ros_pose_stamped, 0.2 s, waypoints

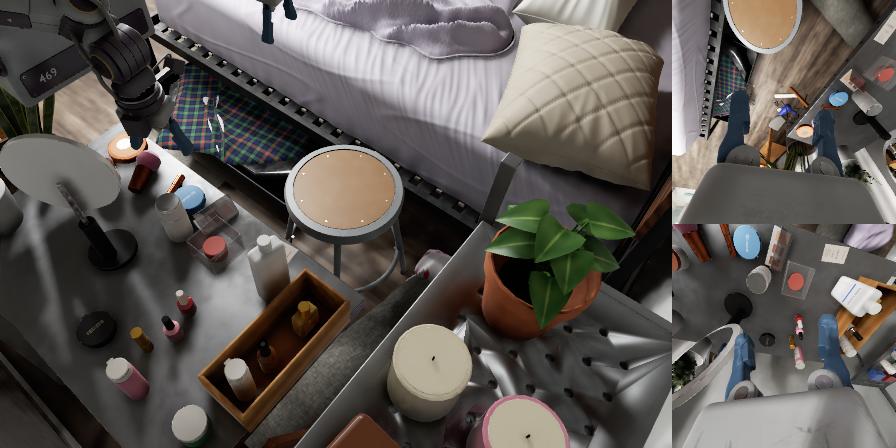R 362 -62 1031, 1 3 -100, 87 49 2, 72. L 302 283 1043, 0 0 -100, 21 -98 0, 72. Base. Camera 963 -328 1652, -37 43 -82, 77 64 -1
right_pose: {position: {x: 0.3622, y: -0.0617, z: 1.0311}, orientation: {x: -0.505, y: -0.863, z: -0.014, w: 0.004}}
right_gripper: {position: 0.0720}
left_pose: {position: {x: 0.3024, y: 0.2825, z: 1.0431}, orientation: {x: 0.994, y: 0.106, z: 0.000, w: 0.000}}
left_gripper: {position: 0.0720}
base: {forward: 0.0000, left: 0.0000, turn_left: 0.000}

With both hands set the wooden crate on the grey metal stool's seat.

right_gripper: {position: 0.0320}
left_gripper: {position: 0.0320}
